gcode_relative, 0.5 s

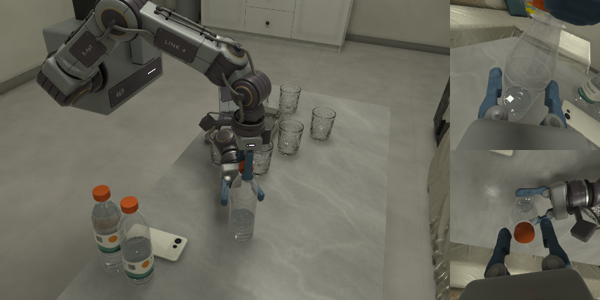R 473 -201 222, 0 0 -100, -49 87 0, 49. L 471 -197 123, 54 -82 -21, -83 -55 -1, 72. Base. Camera 649 -804 701, -28 77 -58, 93 37 3

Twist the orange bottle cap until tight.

T1 G91 G1 X-15.1 Y-7.7 Z40.6 A0.2 B0.1 C4.9 S49.2
T2 G91 G1 X-18.9 Y29.2 Z7.5
